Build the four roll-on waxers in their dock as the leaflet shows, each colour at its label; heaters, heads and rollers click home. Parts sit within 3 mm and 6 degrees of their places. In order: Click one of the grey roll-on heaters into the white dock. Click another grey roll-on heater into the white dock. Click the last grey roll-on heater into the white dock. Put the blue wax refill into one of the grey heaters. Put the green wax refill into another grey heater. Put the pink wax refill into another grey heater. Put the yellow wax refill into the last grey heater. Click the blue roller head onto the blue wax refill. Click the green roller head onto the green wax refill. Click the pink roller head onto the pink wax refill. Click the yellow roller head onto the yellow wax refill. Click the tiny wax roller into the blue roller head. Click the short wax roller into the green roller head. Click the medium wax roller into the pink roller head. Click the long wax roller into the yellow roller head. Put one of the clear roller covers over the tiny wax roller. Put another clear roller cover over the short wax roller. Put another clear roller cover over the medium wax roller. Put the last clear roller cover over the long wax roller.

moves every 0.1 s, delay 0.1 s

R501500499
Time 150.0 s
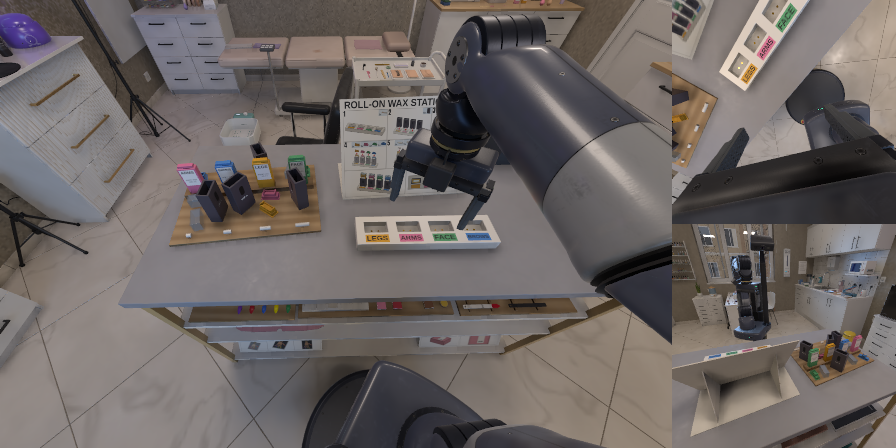C552 R539583325500600500584500446110e548523240 E532552

R501497499
R501490500e500491500
R500482500e500482500
R500476499e500478500
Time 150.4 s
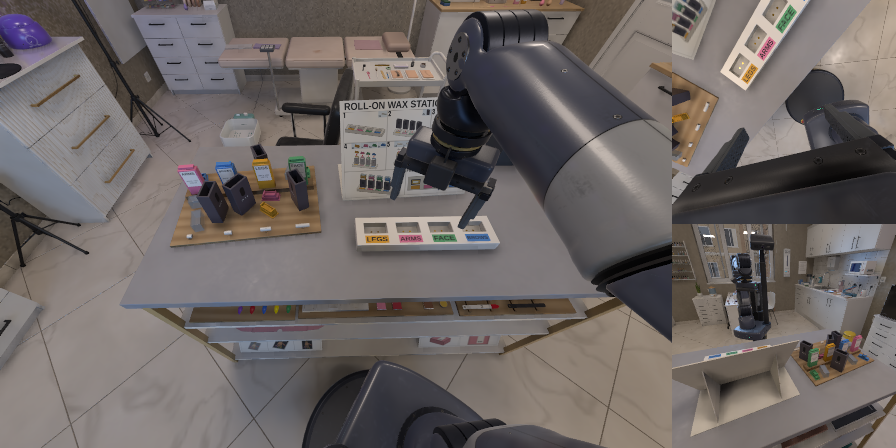C552 R539583325500600500584500446110e548523240 E532552

R501475499e500479500
R501476499e500479500
R501479499e500479500
R501482499e500479500
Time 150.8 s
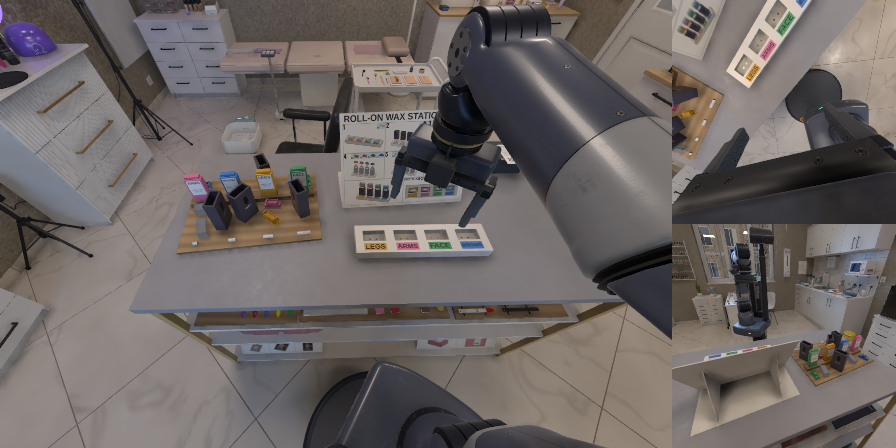C552 R539582324500600500584500446110e548523240 E532552

R501488500e500482500
hold
hold
hold
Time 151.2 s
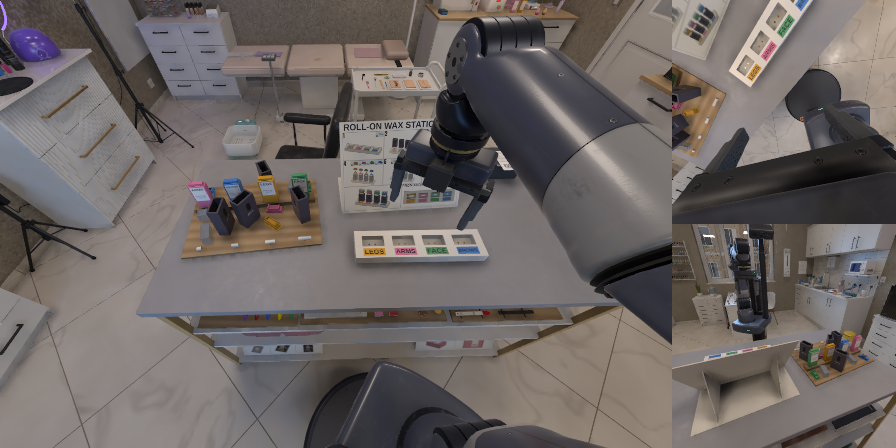C552 R539584325500600500584500446110e548523240 E532552

hold
hold
B500502503
B499509511
B496519524
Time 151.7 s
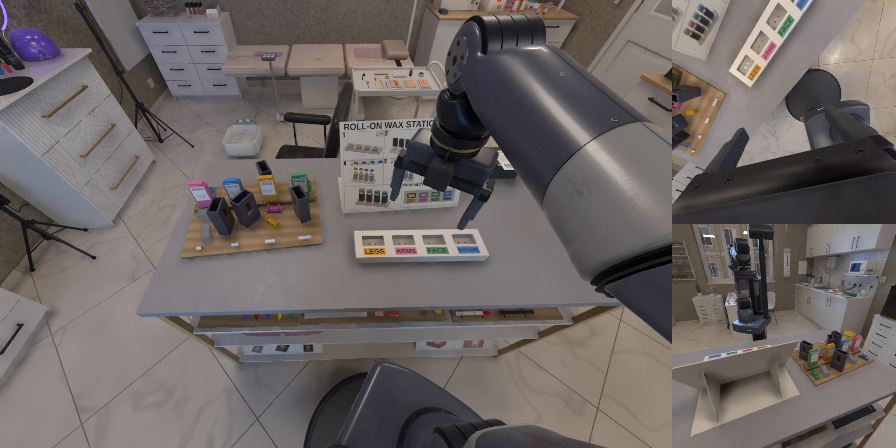C552 R539583325500600500584500446110e546523241 E532552

B494530538
B492539551
R498500500 B490545560
B489550567
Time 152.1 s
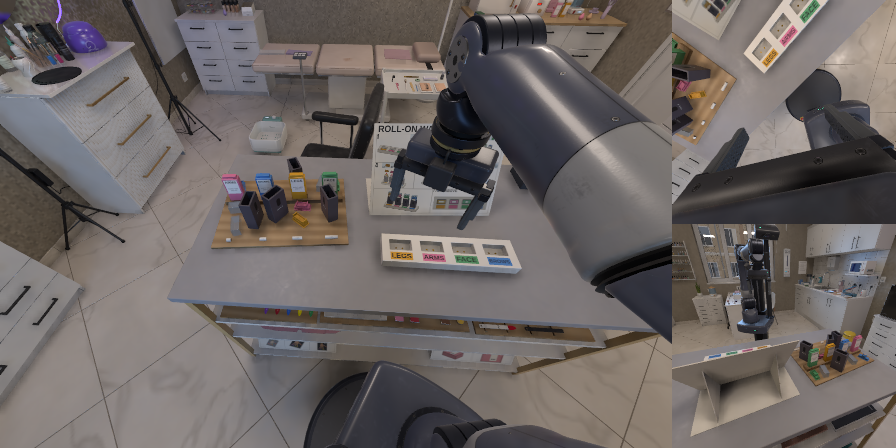C552 R539583325500600500584500446110e545523241 E532552

B488555572
B487557574
B487556574
B488553571
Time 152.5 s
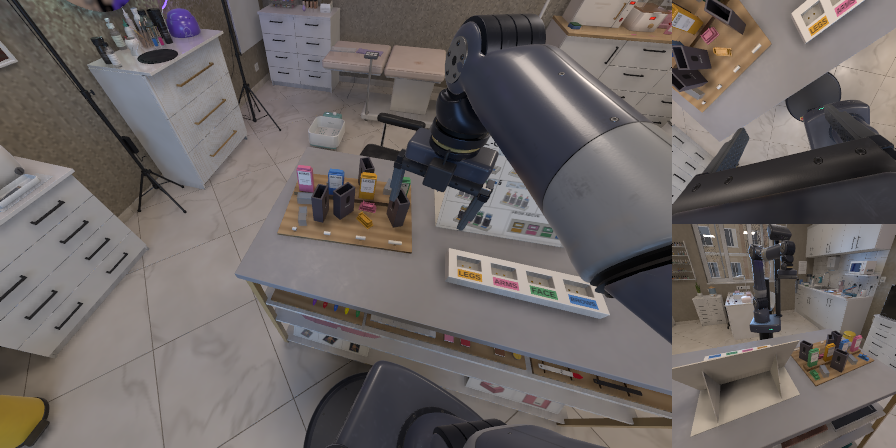C552 R539583324500600499584500446110e544523241 E532552

B489548563
B491542556
B493533544
B495524531
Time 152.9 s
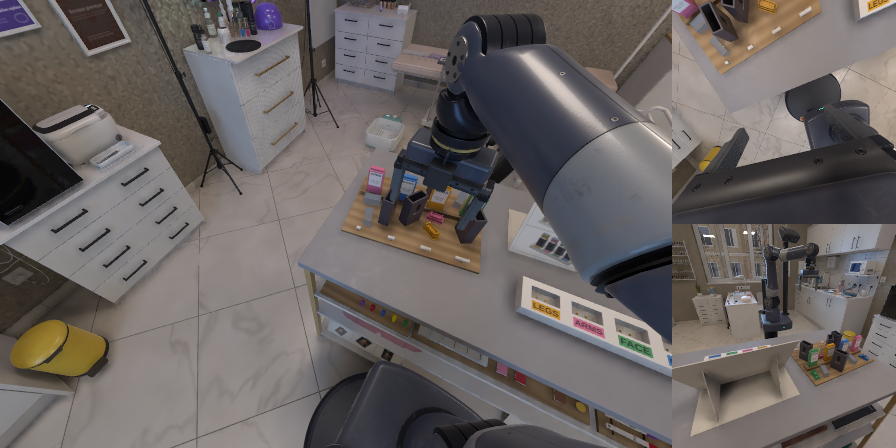C552 R540583324500600499584499446110e547523240 E533552

B497514518
hold
hold
hold
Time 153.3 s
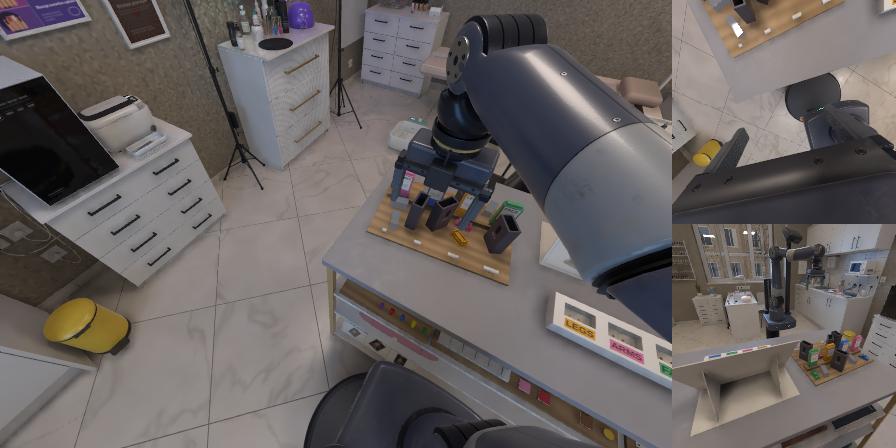C552 R540583324500600500584500446110e548523240 E533552

hold
hold
hold
E499500
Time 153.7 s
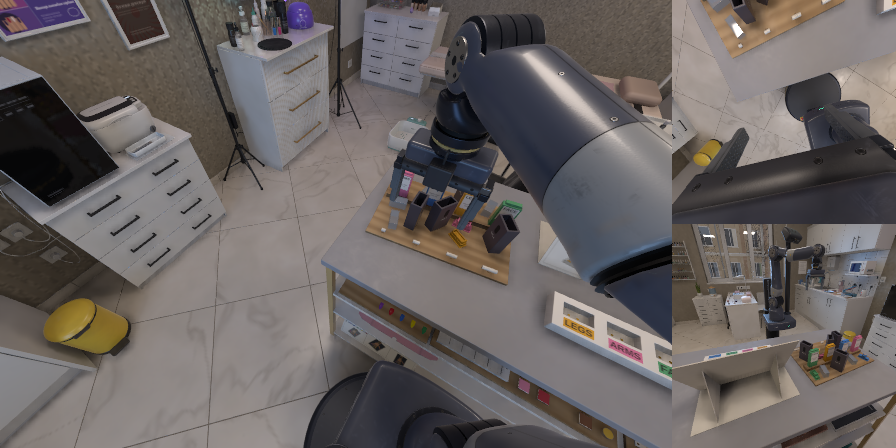C552 R539583325500600500584500446110e548523240 E532552

E485499
E457496
E423494
E392491
E373490
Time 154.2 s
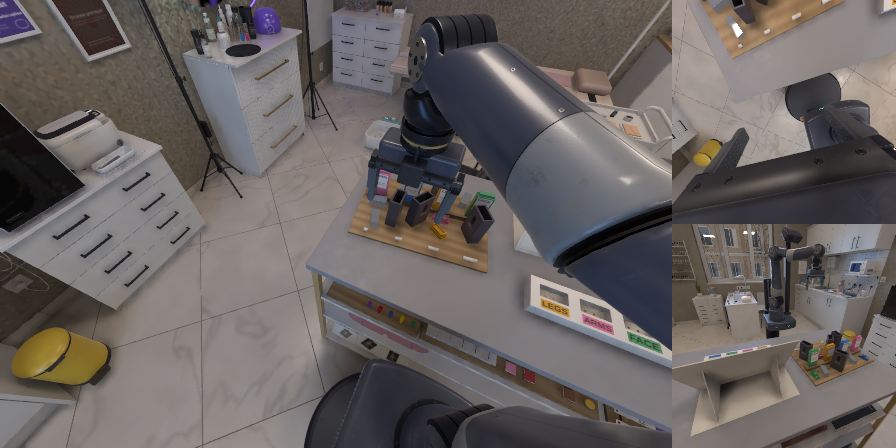C551 R520584330500600500593500464110e545524250 E521551

E369489
E381490
E407492
E443495
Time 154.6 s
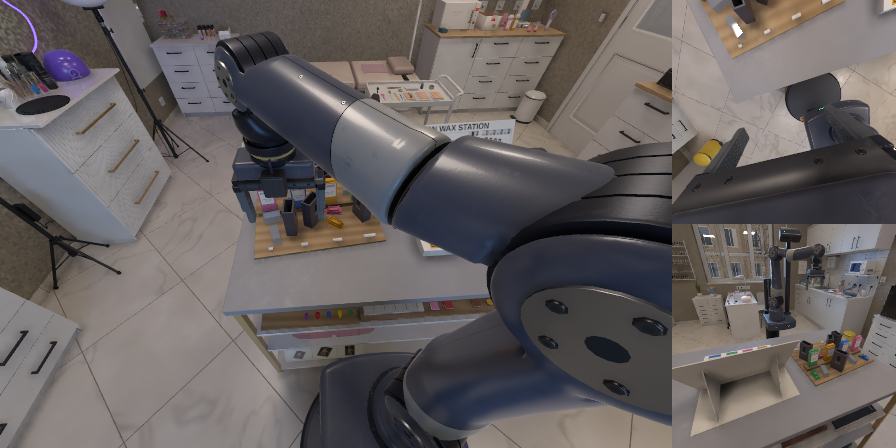C548 R467584326500600500598500517110e530525270 E490548

hold
hold
hold
hold
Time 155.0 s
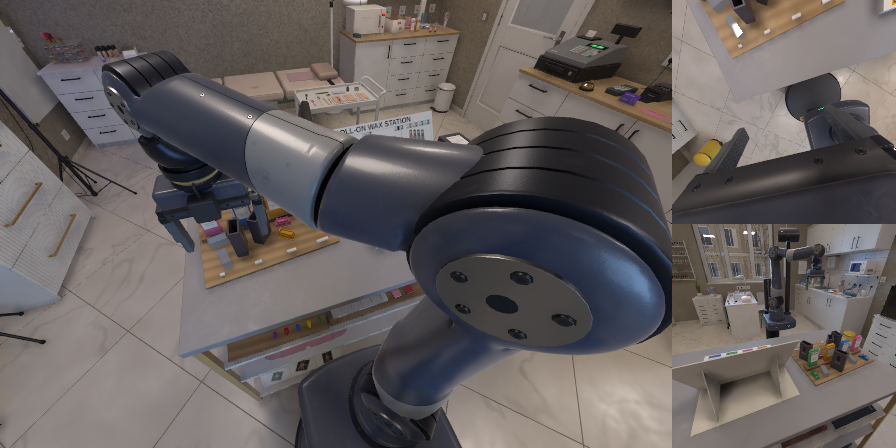C547 R454585321500600500595500531110e524525274 E482548

hold
hold
R497501507500495500470
R492504516500488500500
R487513526500482500500
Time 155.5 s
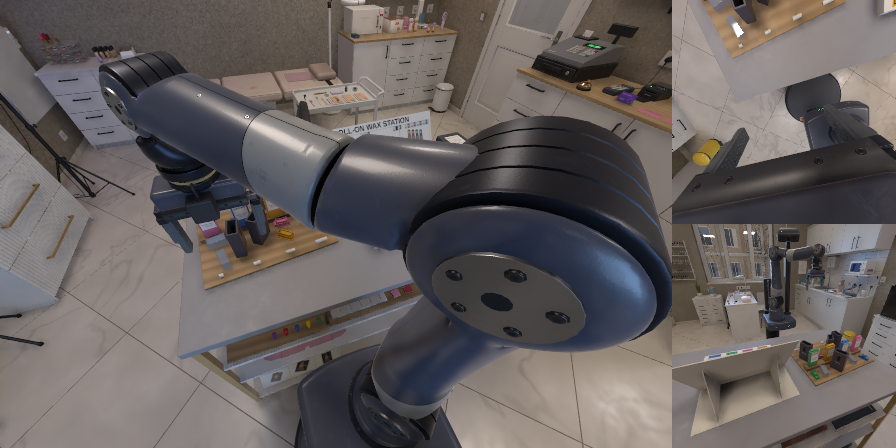C547 R452585323500600500593500536101e521525276 E482548

R483522532500476500500
R480529538500472500500
R478532542501470501500
R478535543501469501500
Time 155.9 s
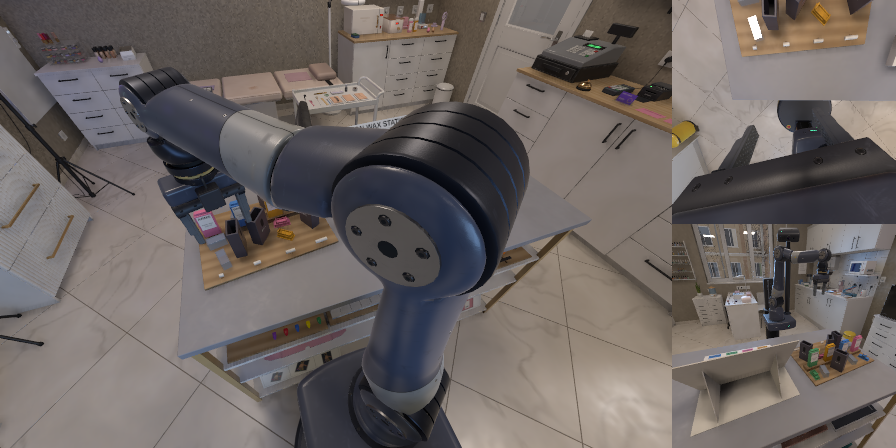C547 R443597340500600500569500572080e509528287 E482548

R478535542500468500500
R478536543500468500500
R478535542501469501500
R478536542501468501500
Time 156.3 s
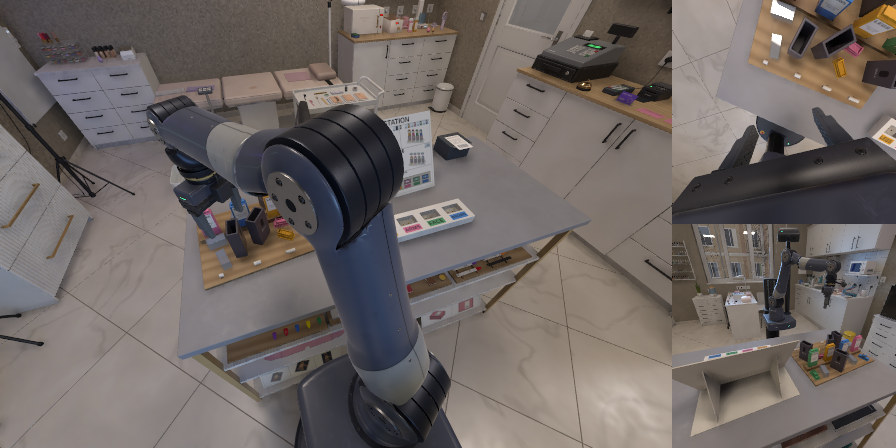C547 R435611356501600499534501594080e495536302 E482548

R479536540501469501500
R480535538501472501500
R482530533501475500500
R486527528501479500500
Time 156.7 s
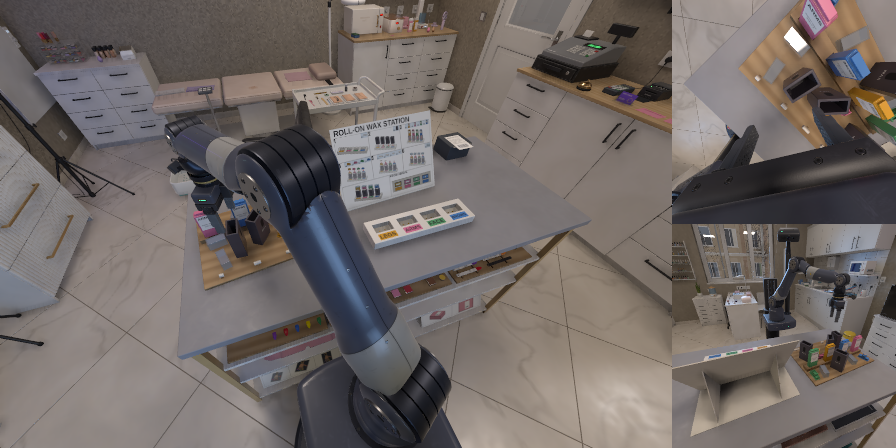C547 R426627373500600499491501600080e483549316 E482548

R490523520501485501500
R494519511500491501500
R498513504
R501507500501499500500
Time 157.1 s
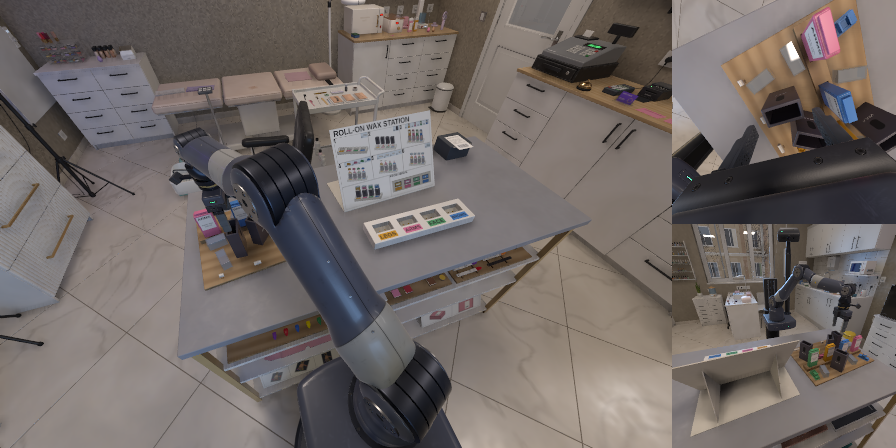C547 R422637380500600499471501596080e479556322 E482548

hold
hold
R501498500
hold
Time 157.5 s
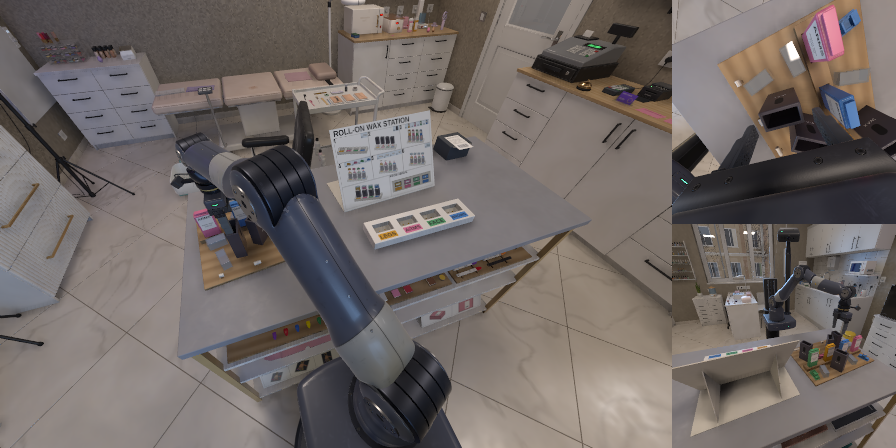C547 R422638380500600500471500596080e479556322 E482548

hold
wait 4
R502498498
hold
R502498499
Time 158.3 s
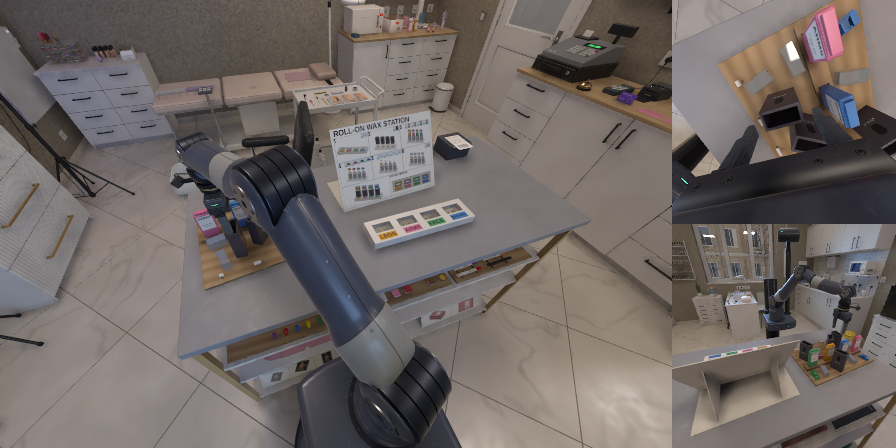C547 R422637380500600500471500596080e479556321 E482548

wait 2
R502500499
R502503499
R502504498
R502505498
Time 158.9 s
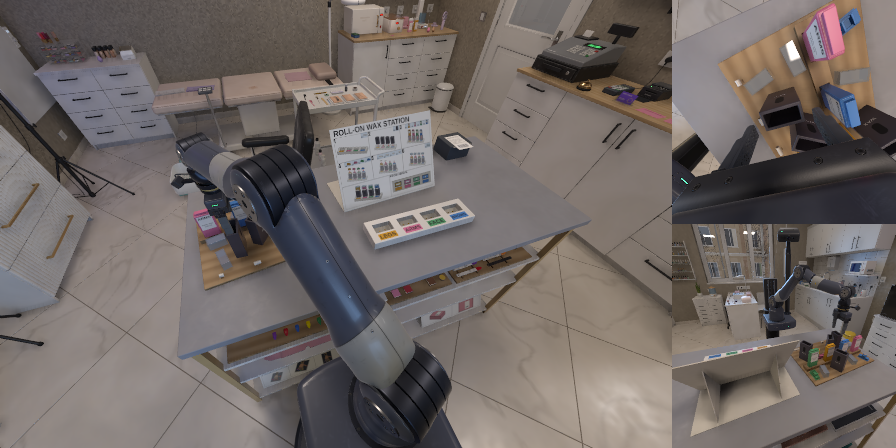C547 R422638380500600500471500596080e479556321 E482548

R502504498
R502505498
R502505498
R501505499
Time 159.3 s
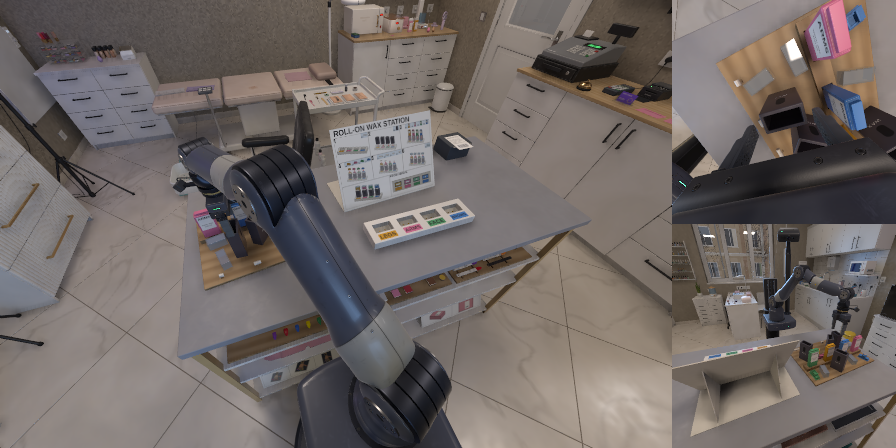C547 R422641379500600500471500596080e479556321 E482548

R501504499
R501504499
R502505499
R502505500
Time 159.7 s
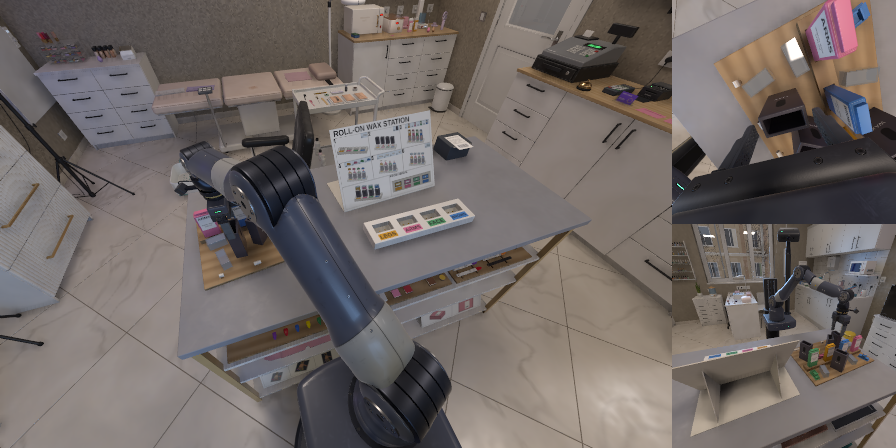C547 R422644379500600500471500596080e478557322 E482548

R501505500
R501504500
R501505499
R501505499
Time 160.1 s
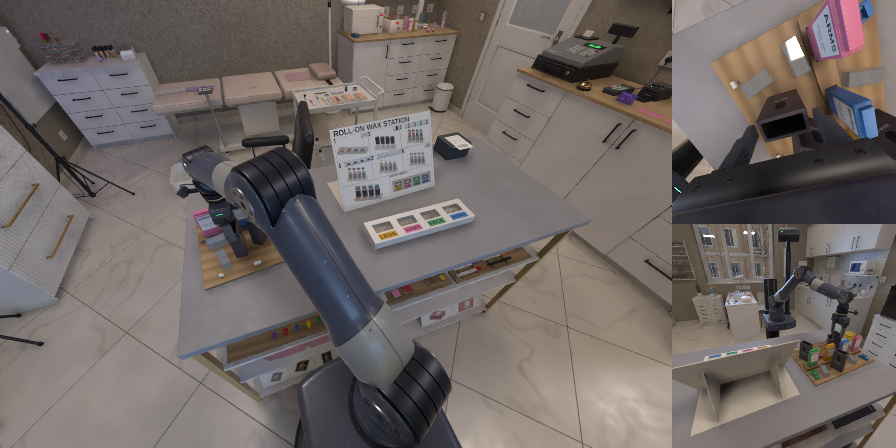C547 R422646379500600500471500596080e478557322 E482548

R501505499
R502504499
R502504500
R501505500
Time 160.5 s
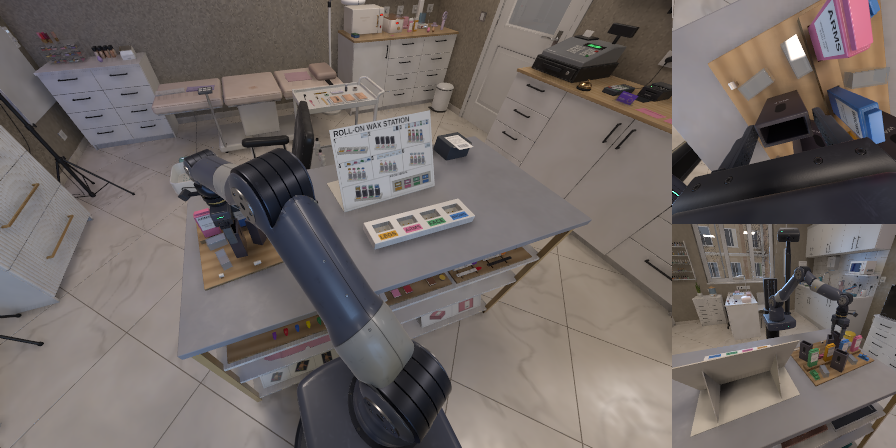C547 R422648379500600500471500596080e478558323 E482548

hold
hold
R502499499
hold
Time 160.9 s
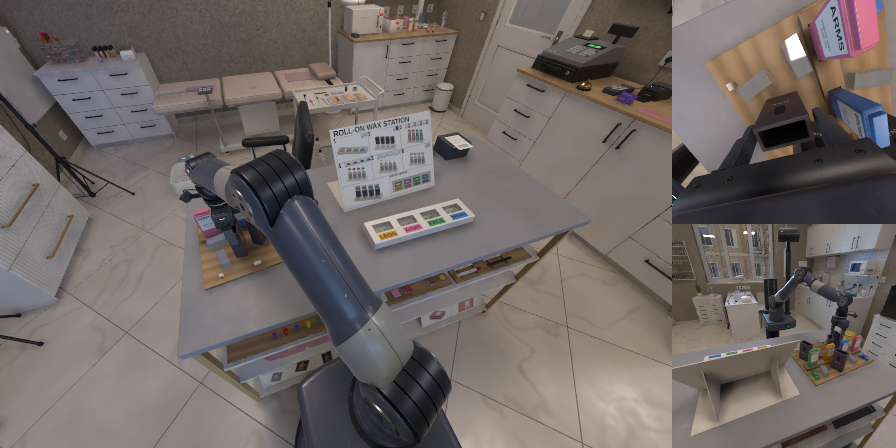C547 R422650379500600500471500596080e477559323 E482548

R501499499500500500460
R501499499500500500460
R501499499500500500460
R502499500500500500460
R502499500500500500490
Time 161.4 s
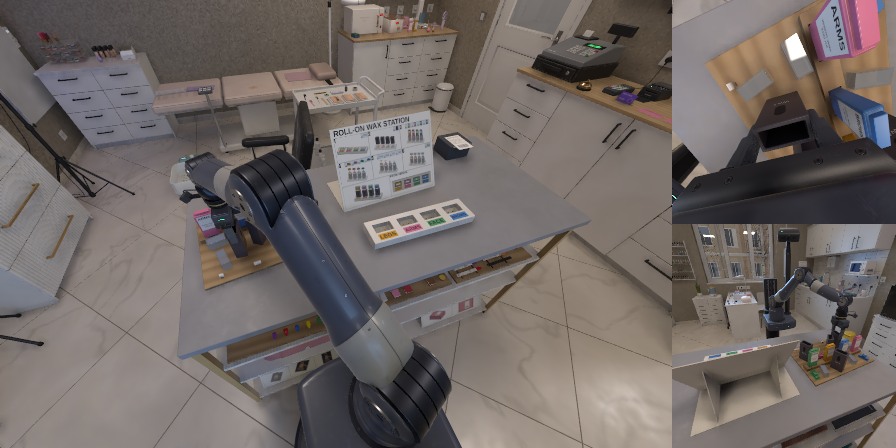C547 R422650379501600500471500596066e477559323 E482548

R502499499500500500490
R501499499500500500490
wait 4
R502487499
R502475499
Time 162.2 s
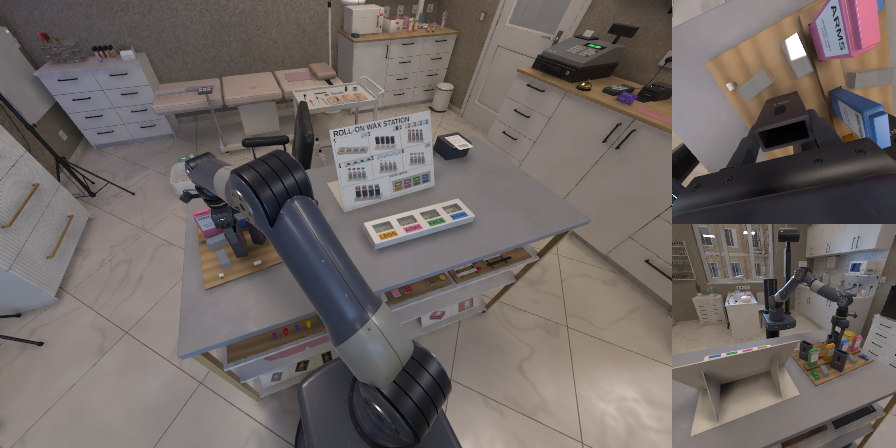C547 R422650379501600500471501596065e478558323 E482548

R502461500
R501451500
R502441499
R505440499
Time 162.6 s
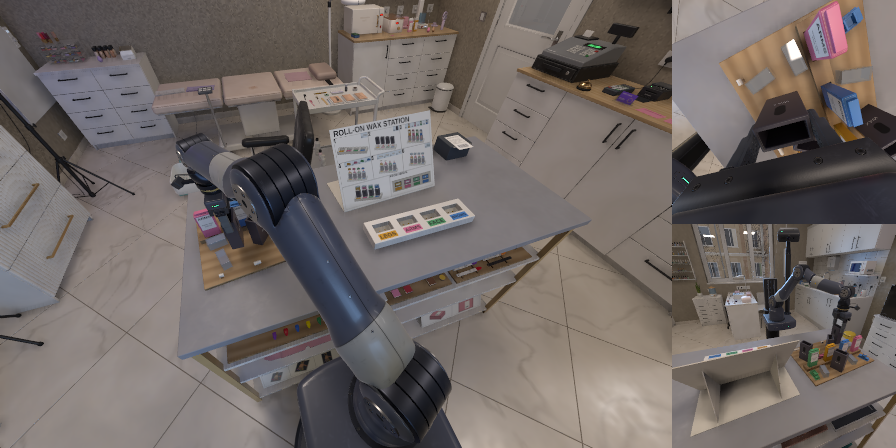C547 R422632379501600500471500596065e481553320 E482548

R516442502500504501500
R530451505500509501500
R547469508500514500500
R557487510500518500500
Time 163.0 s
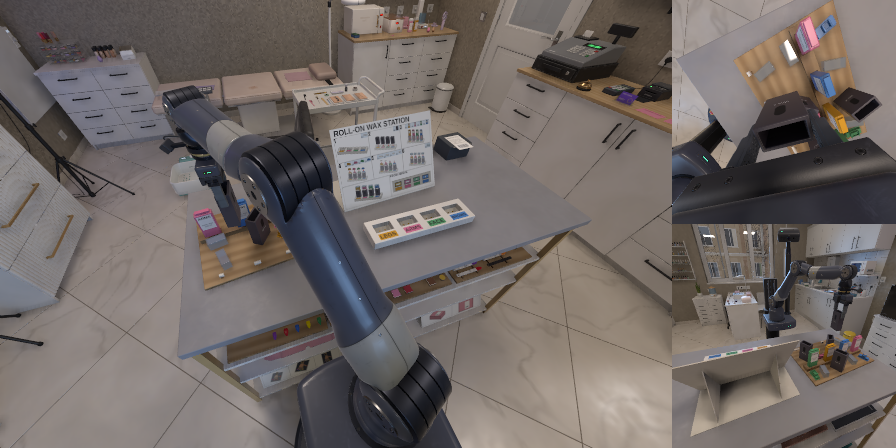C547 R434609382500600500483500598065e489546317 E482548

R562499511500519500500
R561505511500519500500
R561509511500519499500
R562511511500519499500
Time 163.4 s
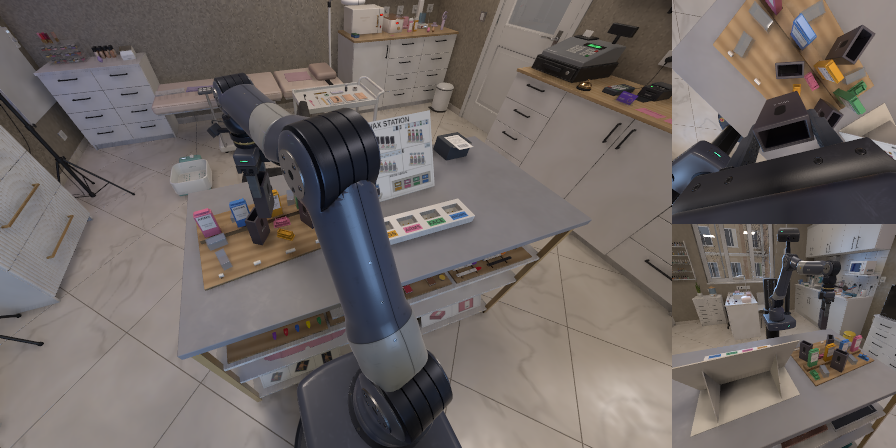C547 R457610386499600500508500600065e503538314 E482548

R561512511500519500500
R562511511500519500500
R562511511500519500500
R561511511500519499500
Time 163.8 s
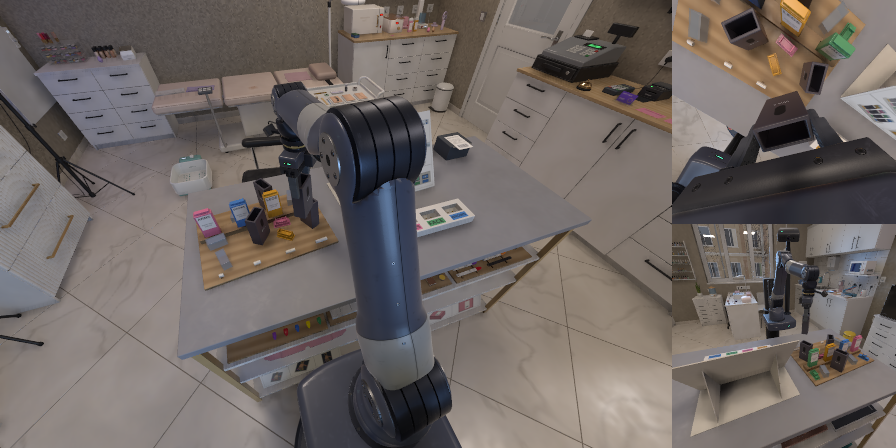C547 R483615391499600500536500593065e513536313 E482548

R561512512500519499500
R560512511500518500500
R560511511500518500500
R561511511500519499500
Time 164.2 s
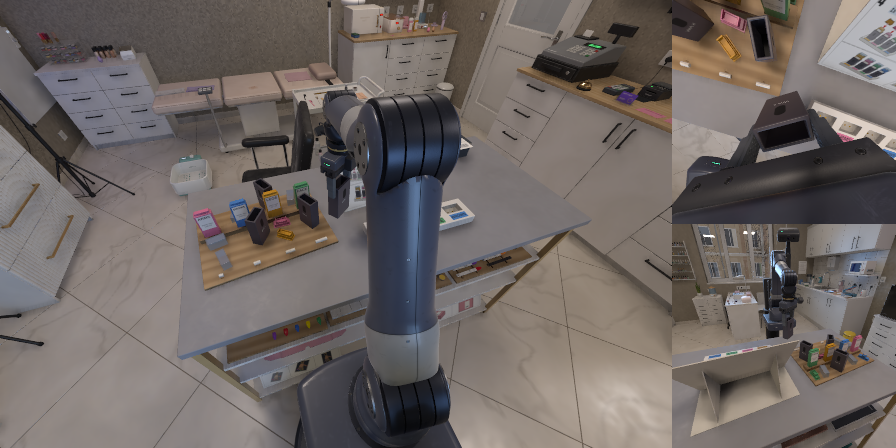C547 R510621396499600500561501579065e522536316 E482548

R560511511500519499500
R561511511500519500500
R560512511500518500500
R559512511501518499500
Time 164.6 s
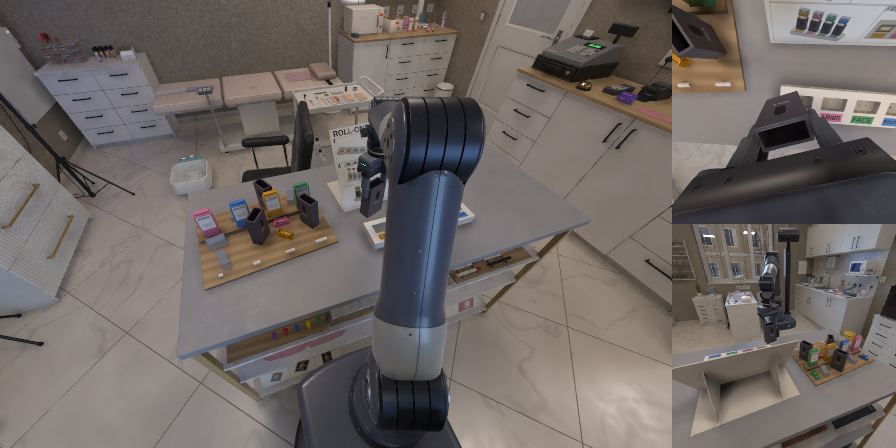C547 R536626400499600499581501559065e532540322 E482548

R553512510501517499500
R547511509500515500500
R540511507500512500500
R530511505500509499500
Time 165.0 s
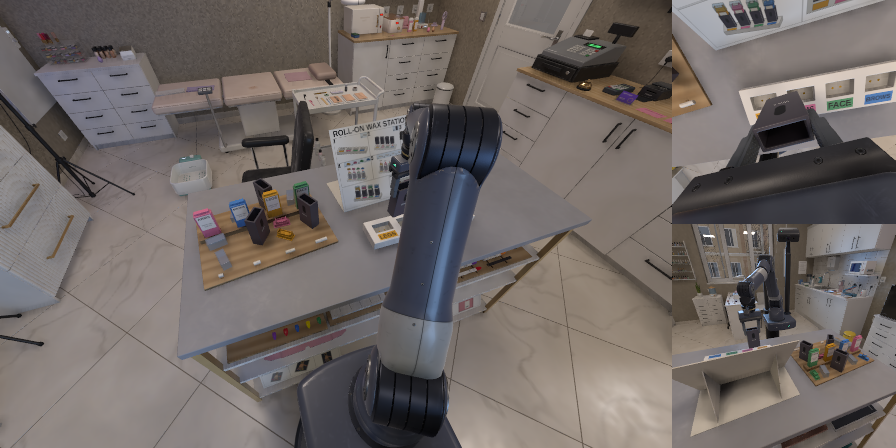C547 R558632405499600500593501538065e540545327 E482548

R517512503501505499500
R506512501500502500500
R501506499500501500500
hold
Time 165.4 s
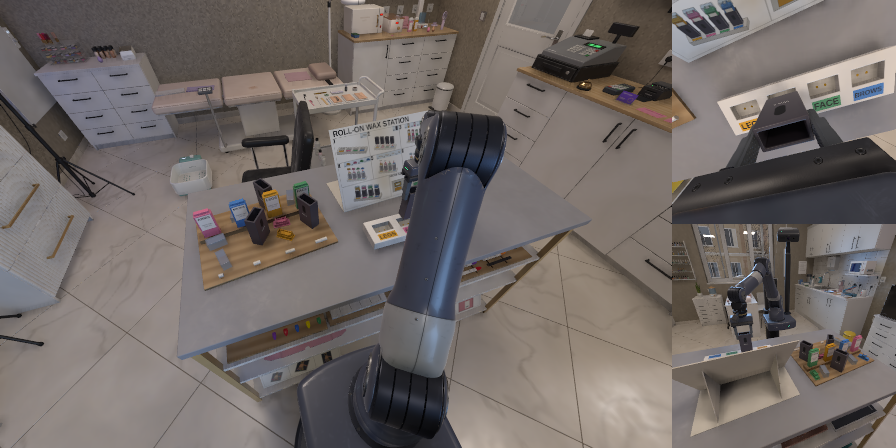C547 R564637406500600499595501531065e543547330 E482548

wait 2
R500499499
hold
R499500499
hold
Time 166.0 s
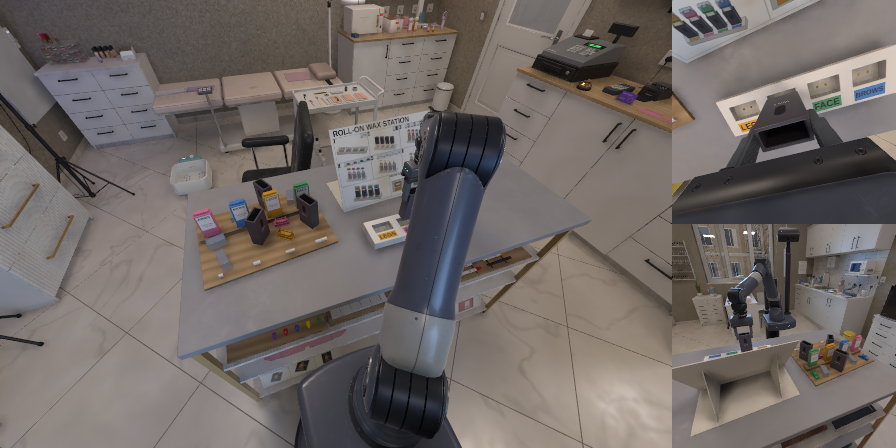C547 R564637406500600500595500531065e543547330 E482548

hold
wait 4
R499504498
R499509498
R499507498
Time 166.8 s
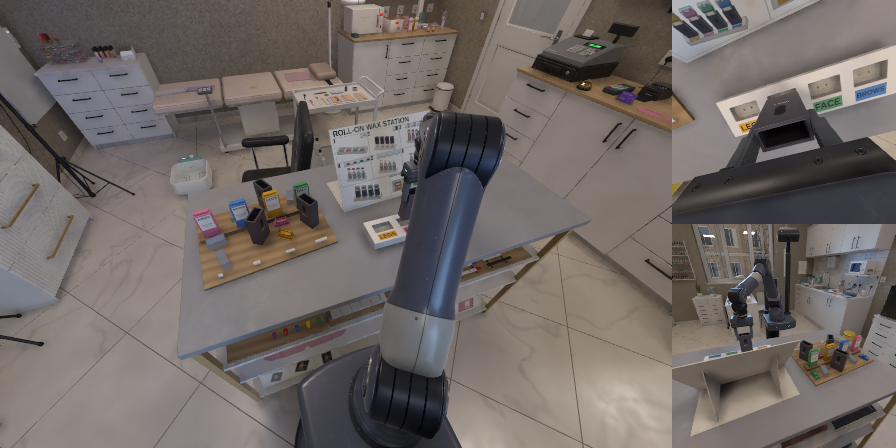C547 R564640406500600500595500531065e543548330 E482548

hold
hold
hold
hold
R500501499
